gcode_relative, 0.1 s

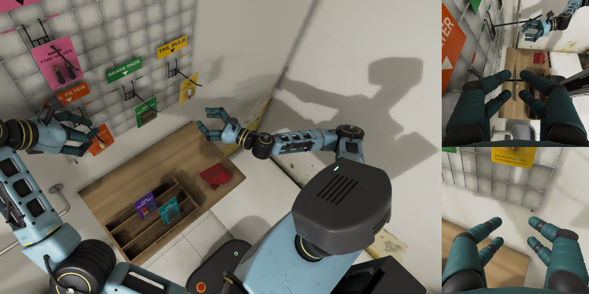R 534 -150 1000, 94 31 -14, 33 -92 19, 39, tips 19 -28 131, 19 28 131, -19 28 131, -19 -28 131. L 578 211 1200, 2 -73 -69, -100 -5 2, 12, tips 19 14 131, 19 -14 131, -19 -14 131, -19 14 131. Base. Camera 148 285 1818, 29 -42 -86, -66 -73 14

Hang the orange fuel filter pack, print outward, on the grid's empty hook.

T1 G91 G1 X0.1 Y-0.4 Z-0.1
T2 G91 G1 X-7.5 Y12.5 Z1.0 A0.2 B0.0 C1.0 S38.2
T2 M100 (thumb) 0.0 3.5 0.0
T2 M100 (index) 0.0 -3.5 0.0
T2 M100 (middle) 0.0 -3.5 0.0
T2 M100 (ring) 0.0 3.6 0.0
